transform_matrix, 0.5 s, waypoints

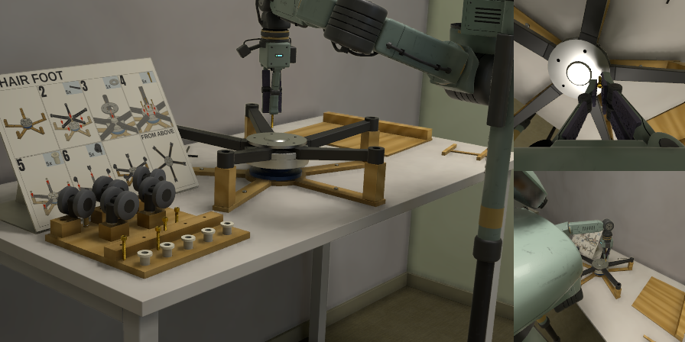R 639 169 156, -1 0 -100, 81 -59 -1, 6. Base. Camera -555 1611 513, 63 -73 -26, -75 -66 3
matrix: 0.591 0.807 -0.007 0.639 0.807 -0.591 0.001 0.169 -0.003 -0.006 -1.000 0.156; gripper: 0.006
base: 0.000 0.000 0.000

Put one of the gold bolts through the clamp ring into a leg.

matrix: 0.591 0.807 -0.001 0.641 0.807 -0.591 -0.002 0.167 -0.003 0.000 -1.000 0.148; gripper: 0.007
